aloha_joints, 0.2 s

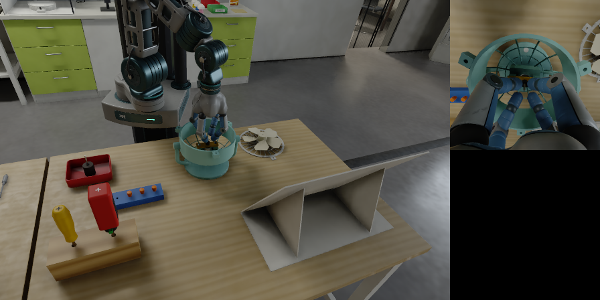R joints -36 -26 -6 134 0 51 -7, 312 328 132, 0 0 -100, 34 94 0, 20, tips 0 -20 157, 19 0 157, 0 19 157, -19 0 157. Torso joints 567. Base. Camera 1036 395 654, -78 -1 -62, -7 99 8
[-0.637, -0.457, -0.097, 2.338, -0.001, 0.898, -0.125, 0.12, 0.000, -0.020, 0.157, 0.019, 0.000, 0.157, 0.000, 0.019, 0.157, -0.019, 0.000, 0.157, 0.567, 0.000, 0.000, 0.000]

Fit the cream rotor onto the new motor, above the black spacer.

[-0.686, -0.461, -0.135, 2.249, -0.001, 1.028, -0.072, 0.18, 0.000, -0.026, 0.157, 0.025, 0.000, 0.157, 0.000, 0.025, 0.157, -0.025, 0.000, 0.157, 0.567, 0.000, 0.000, 0.000]
